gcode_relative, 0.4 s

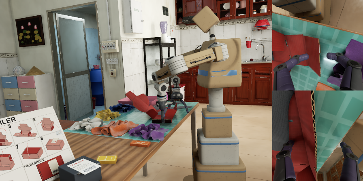R 271 -65 818, -2 25 -97, -100 6 3, 126, tips 0 -76 145, 0 74 146. L 365 213 837, -1 -24 -97, 2 97 -24, 44, tips 0 31 130, 0 -30 131. Base. Camera 283 1731 1287, 16 -97 -16, -99 -15 -7

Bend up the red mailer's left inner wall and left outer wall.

T1 G91 G1 X0.3 Y-0.6 Z-0.1 A0.0 B0.0 C0.0 S117.5
T2 G91 G1 X0.0 Y-40.3 Z-1.0 A-4.6 B0.1 C-0.2 S44.7
